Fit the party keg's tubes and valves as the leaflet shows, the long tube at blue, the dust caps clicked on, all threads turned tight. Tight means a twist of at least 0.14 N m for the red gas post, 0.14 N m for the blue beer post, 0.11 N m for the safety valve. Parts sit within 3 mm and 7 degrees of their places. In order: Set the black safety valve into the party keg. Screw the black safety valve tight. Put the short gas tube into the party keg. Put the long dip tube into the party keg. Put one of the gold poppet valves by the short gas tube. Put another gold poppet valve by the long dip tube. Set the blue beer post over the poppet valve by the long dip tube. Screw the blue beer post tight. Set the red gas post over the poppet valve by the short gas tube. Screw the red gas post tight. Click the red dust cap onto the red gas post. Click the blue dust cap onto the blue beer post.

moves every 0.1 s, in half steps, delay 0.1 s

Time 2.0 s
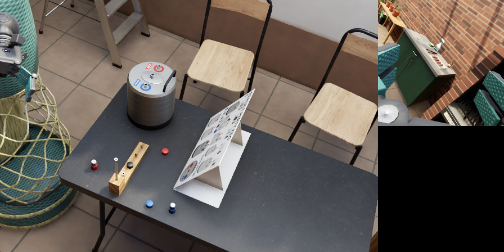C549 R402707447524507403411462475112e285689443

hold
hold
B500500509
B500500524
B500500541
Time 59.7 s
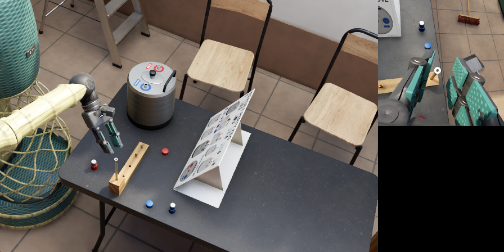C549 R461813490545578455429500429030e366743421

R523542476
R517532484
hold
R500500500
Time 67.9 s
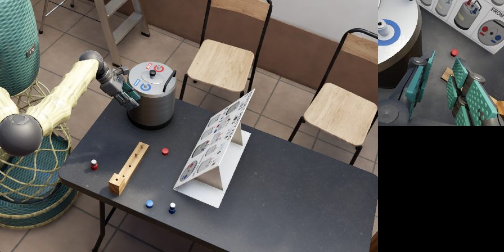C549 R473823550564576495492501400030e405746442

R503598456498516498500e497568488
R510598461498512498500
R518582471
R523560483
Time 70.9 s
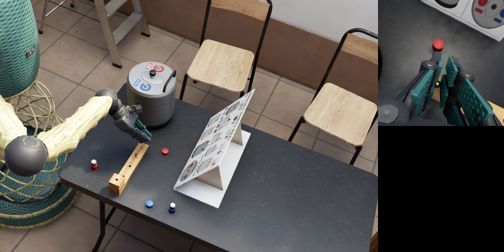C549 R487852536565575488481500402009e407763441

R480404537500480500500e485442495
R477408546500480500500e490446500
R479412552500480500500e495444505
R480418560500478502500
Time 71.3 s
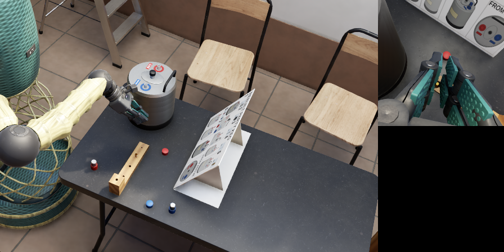C549 R483831544566575496494500400009e404750440

R480422568500478502500
R483428573500480500500
R489434578500480500500
R496442585500478500500
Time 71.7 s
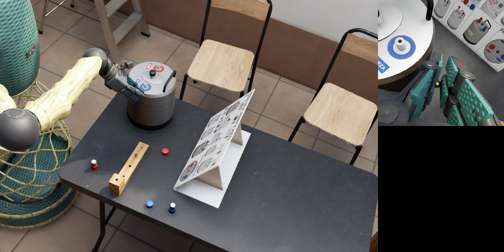C549 R478813558566575507510500401009e406737444

R502450592502478500500
R511462596502480500500e549478555
R522476598500482500500e557486563
R534490597500486500500e563494572
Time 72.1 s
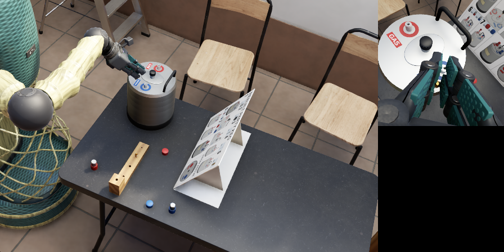C549 R478802578564575517526500403009e415729455

R541502593
R539510575502496500500
R532512554
R518508525
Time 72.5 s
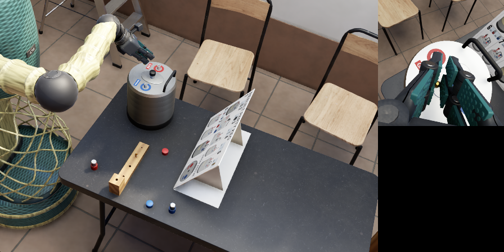C549 R486802598562576521532500405009e428728472

hold
R500500500
hold
R504500501
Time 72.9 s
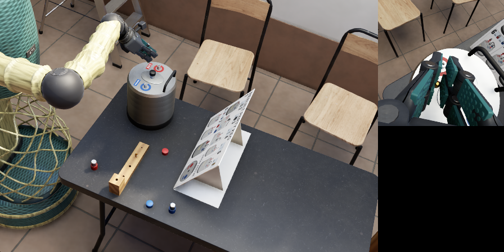C549 R489803601562575522533500406009e431729475

R528502504
R551504507
R556514510
R545520509
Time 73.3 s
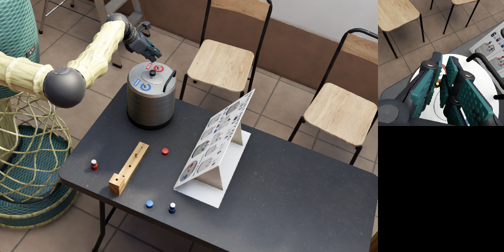C549 R495803602562575522533500406009e432730477

R524514505
hold
hold
R500500500
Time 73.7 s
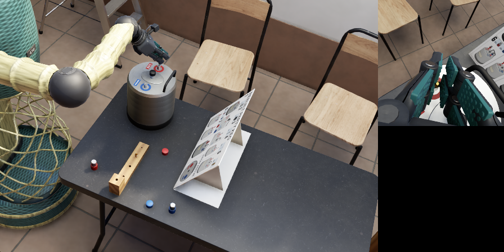C549 R501806603562575522533500406009e434732479

hold
R500502500
hold
hold
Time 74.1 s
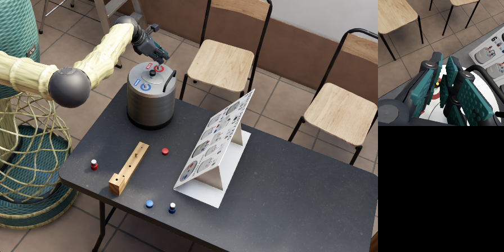C549 R501807603562575522533500406009e434732479

R500500500
R500502500
R500506500
R500506500
R500506500
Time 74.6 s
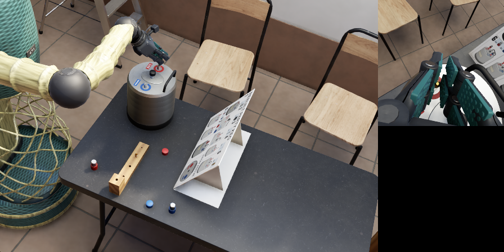C549 R501807603562575522533500406009e435732479

R500508500
R500508500
R500508500
R500506500
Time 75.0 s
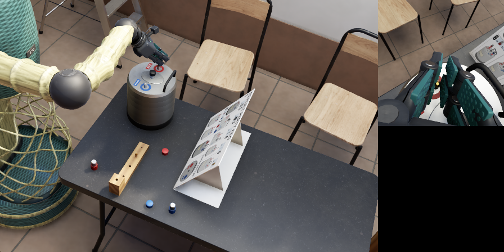C549 R501809603562575522533500406009e435733479

R500504502
R500504502
hold
hold
R500500500
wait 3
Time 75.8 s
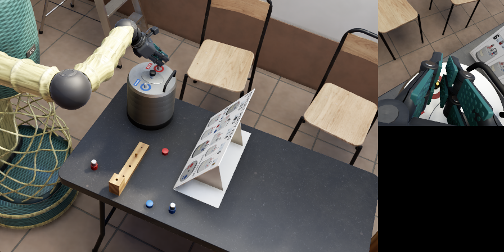C549 R501810603562575522533500406009e435734479

R500500502500500500513
hold
hold
hold
hold
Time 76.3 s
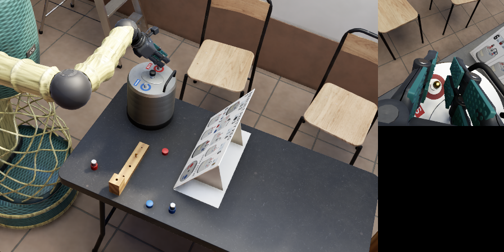C549 R501810603562575522533500406022e435734479

hold
R500500500
hold
hold
R498498500
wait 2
R500500500
hold
R491482498
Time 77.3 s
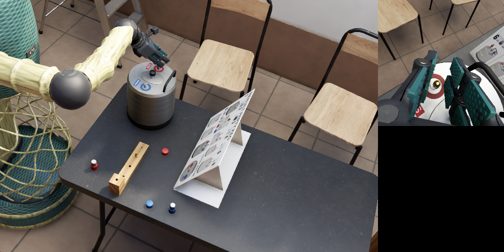C549 R501809603562575522533500406022e435734479

R482460492
R465456473500502500500
R452468451500504500508
R446486430500508500500
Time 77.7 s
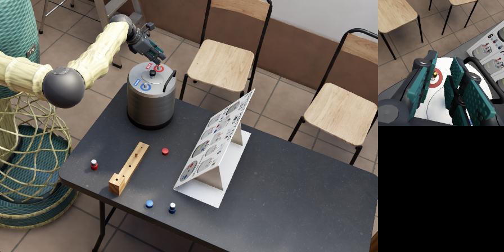C549 R495802599563575521532500405022e431729475

R443504418498512502500
R444516414498516502500e451510435
R444526414498516500500
R448534413498516502500
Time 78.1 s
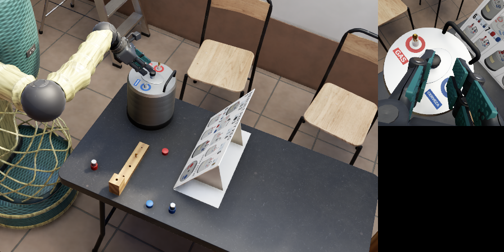C549 R483803581564575515523500403030e420728461

R452536412498518502500
R454540414498518502500
R456546413498518502500
R463552414498518502500e447544444
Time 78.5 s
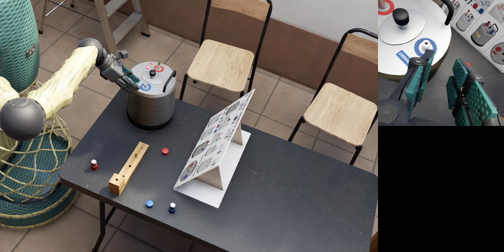C549 R472811562565576507510500401030e408733447

R467556415500518502500e443550445
R474560418500516500500
R480566420498516500500
R492570426498516502500
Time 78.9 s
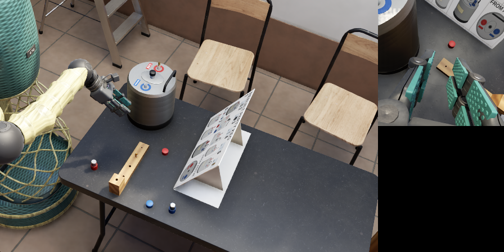C549 R465824543565576499498500400030e395743435

R501578430498516502500
R516580441500512500500
R528584453500506500500
R534574468
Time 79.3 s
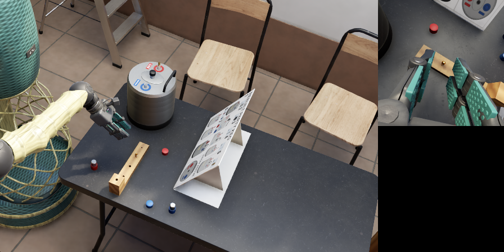C549 R467842528564577493488500401030e388754429

R535558484
R523532495
hold
R500498500
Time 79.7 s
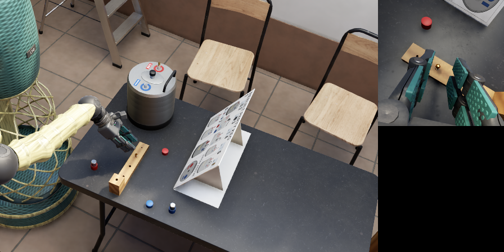C549 R473853524563577492488500401030e390760429

hold
hold
hold
R500498502
hold
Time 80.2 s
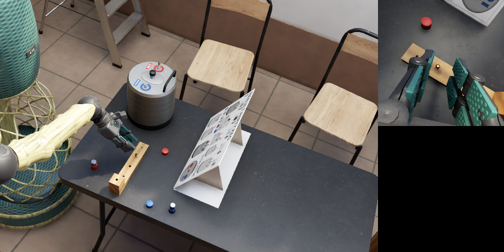C549 R473852524563577492488500401030e390760429

hold
R512514499
R524530499
R532542497
R534544497
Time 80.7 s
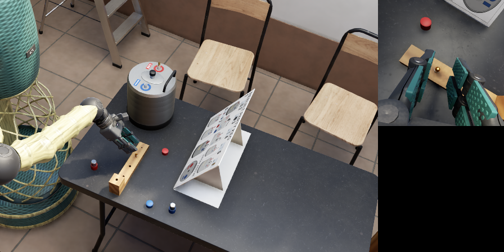C549 R476856524563577492488500401030e392762430

R530536497e516526509
R522528499
R512514499
hold
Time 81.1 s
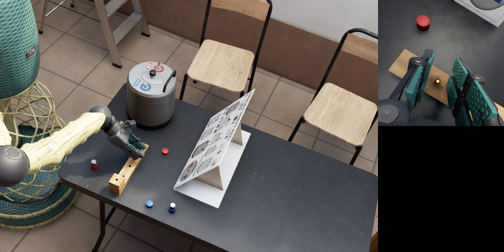C549 R483864524563577492488500401030e396767433

hold
R498500500500500500470
hold
hold
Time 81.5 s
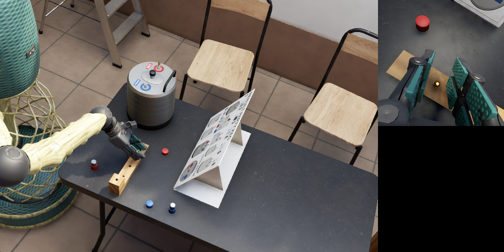C549 R483864523563577492488500401027e396767433

hold
hold
hold
R500468502
R497434507
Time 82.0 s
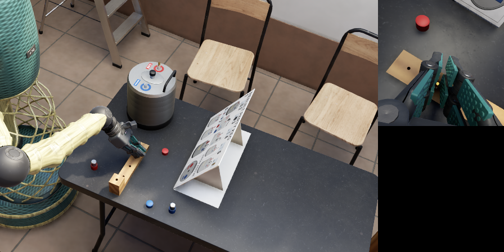C549 R483865523563577492488500401009e396767433

R493414522500496500500
R488408539500490500500
R486410550500486500500
R484412557498484500500
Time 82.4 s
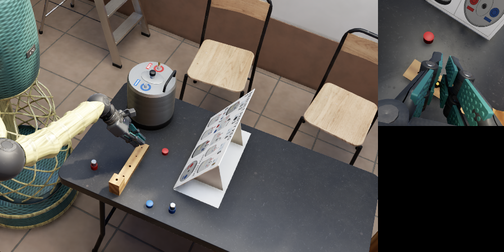C549 R482847528564577494491500400009e394757432

R483414561500484502500
R484416565500484502500
R485420569500484500500
R485422571500484500500
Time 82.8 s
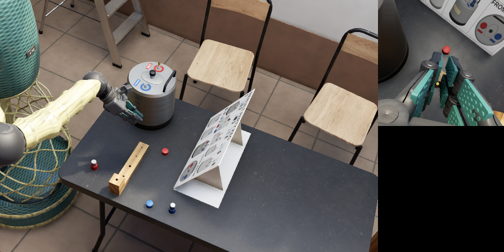C549 R478828541564577502503500400009e397743436

R489426572500484500500e527450529
R491428578500484500500e532450534
R496436583500488500500e541448544
R500444584500492500500e547456553
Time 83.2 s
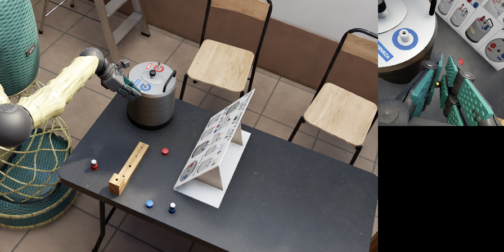C549 R475811557563577509515500401009e403731443

R511462576
R515484558
R511496532
hold
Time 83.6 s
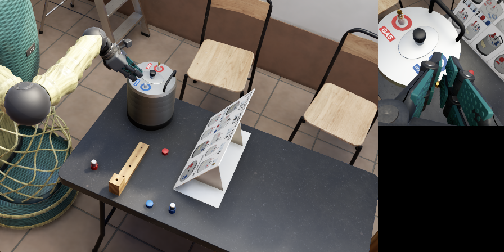C549 R476803573563577511518499402009e413724455

hold
hold
R529502502
R556506502
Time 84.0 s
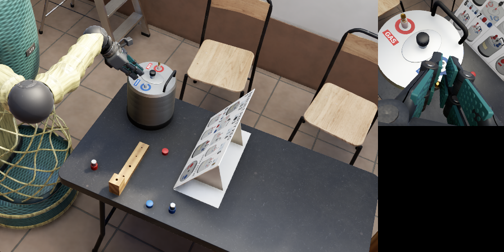C549 R477803574563577512518500402009e414724456

R556514502500498502500
R543520501
R524514499
hold
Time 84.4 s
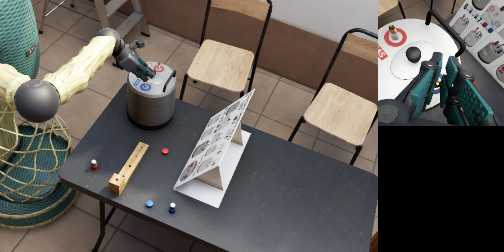C549 R488806575562577512519500402009e417726458

hold
hold
R500500502
R500502502
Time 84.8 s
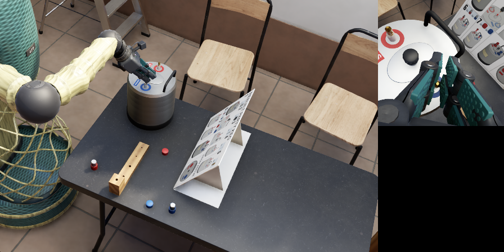C549 R489806574563577512519500402009e417726458

R500504502
R500506500
R500508500
R500508500
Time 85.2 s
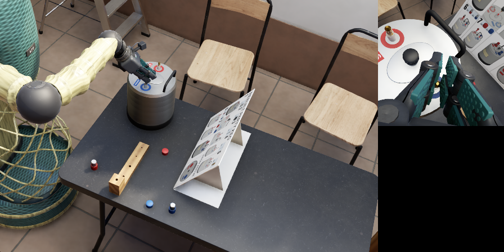C549 R489807575562577512519500402009e418727458

R500506502
R498506502
R498506500
R500504500
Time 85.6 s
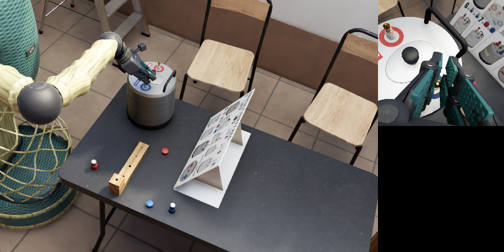C549 R489809575562577512519500402009e418728459

R500502500
R500502500
hold
hold
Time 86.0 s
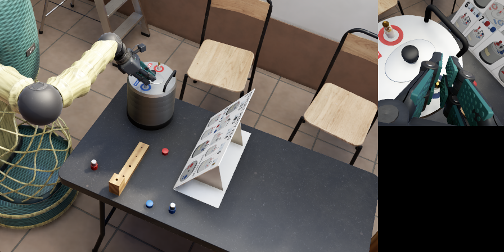C549 R489810575562577512519500402009e419729458

R500500500500502500513
hold
R500500502500500500500
hold
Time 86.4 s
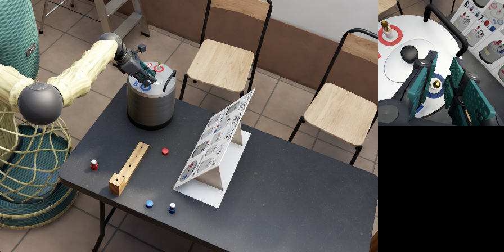C549 R489810575563577512518500402022e419729459

hold
hold
R491476498
R484454493
R488458474e466482475
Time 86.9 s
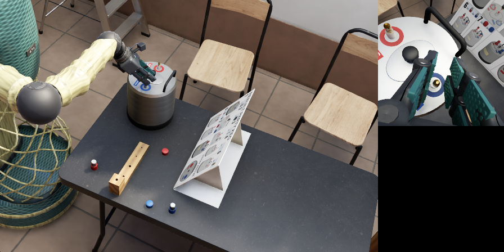C549 R488806574563577512519500402022e418727458

R499478451498500502500e459496462
R514500423500502508500
R522516407499506513524
R524524407498508517500
